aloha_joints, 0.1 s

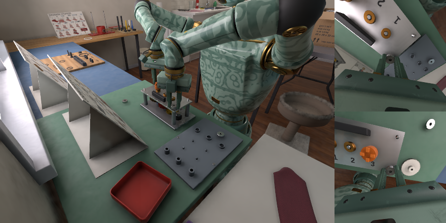R joints 135 35 -112 121 -98 88 -160, 445 -125 105, 1 1 -100, 56 -83 0, 23. L joints 142 19 -123 106 141 -77 131, 492 79 107, 0 0 -100, -64 77 0, 23. Torso joints 185. Base. Camera 791 510 461, -43 -68 -59, -84 54 -1
[2.471, 0.331, -2.150, 1.842, 2.469, -1.342, 2.284, 0.21, 2.351, 0.604, -1.955, 2.107, -1.708, 1.535, -2.798, 0.21, 0.185, 0.000, 0.000, 0.000]

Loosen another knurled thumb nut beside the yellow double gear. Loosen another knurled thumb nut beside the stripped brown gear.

[2.466, 0.337, -2.141, 1.844, 2.466, -1.351, 2.257, 0.30, 2.351, 0.598, -1.955, 2.111, -1.715, 1.539, -2.755, 0.35, 0.185, 0.000, 0.000, 0.000]
